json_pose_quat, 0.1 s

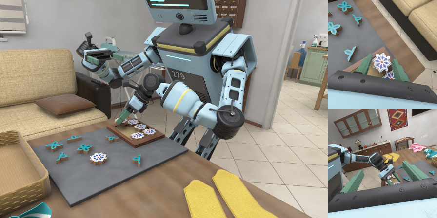R 506 -79 283, -8 99 -7, 100 7 -6, 110. L 530 56 64, 46 -44 -77, -68 -73 0, 56. Base. Camera 975 820 442, -62 -70 -35, -76 65 6
{"right": {"position": [0.506, -0.079, 0.283], "rotation": [0.514, -0.513, -0.521, -0.448], "gripper": 0.110}, "left": {"position": [0.530, 0.056, 0.064], "rotation": [0.124, 0.875, -0.346, 0.315], "gripper": 0.056}, "base": [0.000, 0.000, 0.000]}

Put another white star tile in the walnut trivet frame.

{"left": {"position": [0.531, 0.057, 0.061], "gripper": 0.053}}
